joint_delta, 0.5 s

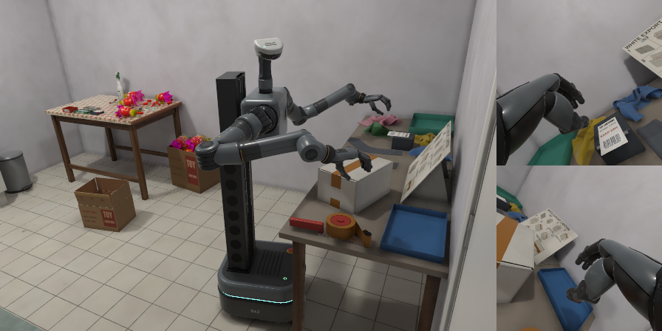R joints -51 67 51 139 98 -32 -13, 447 -369 243, 45 21 -87, 79 37 49, 52, tips 17 12 123, 27 81 125, 6 81 124, -16 81 121. L joints 11 50 27 82 91 -51 -45, 631 567 210, 65 -18 -74, -71 19 -68, 26, tips 17 -25 123, 25 -68 125, 6 -68 124, -15 -69 121. Torso joints 583. Base. Camera 382 -1630 820, -23 88 -40, 97 24 -5

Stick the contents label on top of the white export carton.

R500500500500500500500499t500500500i500500500m500499500r500499500 L502359611422634478214501t500501501i500500500m500500501r500500500 B500500500
